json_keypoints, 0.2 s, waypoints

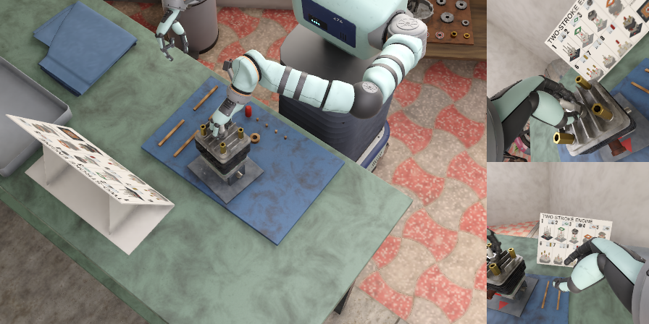R 527 -220 314, 19 59 -79, 95 -31 0, 19, tips 13 17 105, 13 61 106, 5 37 62. L 605 -6 237, 0 -1 -100, -100 4 0, 14, tips 12 -27 104, 21 -54 105, 4 -54 104. Base. Camera 1277 623 1719, -37 -31 -87, -62 79 -2
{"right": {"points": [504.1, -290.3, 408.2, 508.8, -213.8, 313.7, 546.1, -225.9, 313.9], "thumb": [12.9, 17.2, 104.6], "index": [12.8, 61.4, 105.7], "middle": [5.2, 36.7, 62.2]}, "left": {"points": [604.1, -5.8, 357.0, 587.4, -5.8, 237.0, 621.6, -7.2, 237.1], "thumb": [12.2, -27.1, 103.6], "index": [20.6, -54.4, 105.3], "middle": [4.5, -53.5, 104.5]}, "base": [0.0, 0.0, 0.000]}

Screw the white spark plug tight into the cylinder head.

{"right": {"points": [503.8, -290.6, 408.1, 508.3, -214.0, 313.7, 546.0, -226.2, 313.9], "thumb": [13.3, 18.1, 104.6], "index": [12.9, 60.7, 105.6], "middle": [5.0, 36.9, 61.9]}, "left": {"points": [604.6, -5.8, 358.3, 595.6, -1.6, 238.3, 613.5, -11.5, 238.4], "thumb": [14.2, -40.2, 99.5], "index": [19.1, -44.8, 102.4], "middle": [4.5, -48.4, 102.6]}}
